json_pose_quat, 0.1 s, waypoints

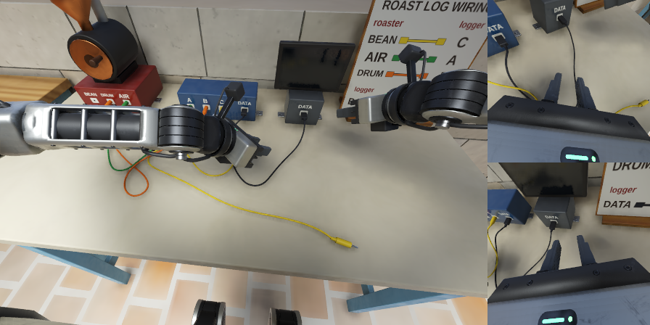R 542 -207 123, 72 26 -64, 34 -94 0, 32. L 442 1 87, 53 -56 -63, -73 -68 0, 28. Base. Head 5 50. Camera 117 7 414, 64 6 -77, 10 -100 0
{"right": {"position": [0.542, -0.207, 0.123], "rotation": [0.074, -0.893, -0.155, -0.416], "gripper": 0.032}, "left": {"position": [0.442, 0.001, 0.087], "rotation": [0.169, 0.829, -0.360, 0.393], "gripper": 0.028}, "base": [0.000, 0.000, 0.000], "head": [0.095, 0.872]}

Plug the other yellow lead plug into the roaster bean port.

{"left": {"position": [0.415, -0.023, 0.086], "rotation": [0.200, 0.797, -0.427, 0.378]}, "head": [0.084, 0.864]}
